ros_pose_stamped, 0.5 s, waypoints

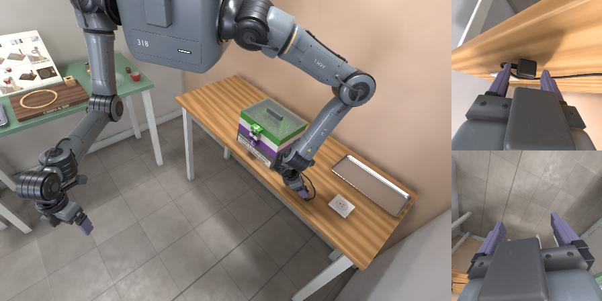R 516 -148 160, 0 0 -100, 0 -100 0, 94. L 42 566 36, -19 59 -79, -95 -31 0, 62. Base. Camera 718 346 876, -67 -14 -73, -28 96 7
right_pose: {position: {x: 0.5160, y: -0.1475, z: 0.1596}, orientation: {x: 1.000, y: 0.000, z: 0.000, w: 0.000}}
right_gripper: {position: 0.0940}
left_pose: {position: {x: 0.0416, y: 0.5664, z: 0.0363}, orientation: {x: -0.765, y: 0.556, z: 0.262, w: 0.192}}
left_gripper: {position: 0.0619}
base: {forward: 0.0000, left: 0.0000, turn_left: 0.000}

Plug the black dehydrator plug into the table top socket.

left_pose: {position: {x: 0.0414, y: 0.5669, z: 0.0346}, orientation: {x: -0.755, y: 0.550, z: 0.289, w: 0.210}}
left_gripper: {position: 0.0219}
base: {forward: -0.0001, left: -0.0003, turn_left: 0.000}
